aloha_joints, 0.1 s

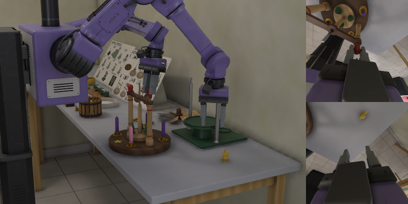R joints 145 16 -7 101 -1 -49 -44, 499 -360 172, 0 0 -100, 79 -62 0, 52. L joints 107 0 81 87 -33 -96 134, 372 -125 243, -16 -6 -98, 37 -93 0, 22. Torso joints 755. Base. Camera -245 -1464 591, 41 87 -26, 90 -43 0
[1.875, 0.001, 1.418, 1.526, -0.582, -1.668, 2.337, 0.23, 2.524, 0.286, -0.122, 1.765, -0.013, -0.853, -0.771, 0.55, 0.755, 0.000, 0.000, 0.000]

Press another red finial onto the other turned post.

[1.860, -0.002, 1.403, 1.530, -0.606, -1.642, 2.328, 0.00, 2.525, 0.285, -0.121, 1.765, -0.013, -0.853, -0.770, 0.55, 0.755, 0.000, 0.000, 0.000]
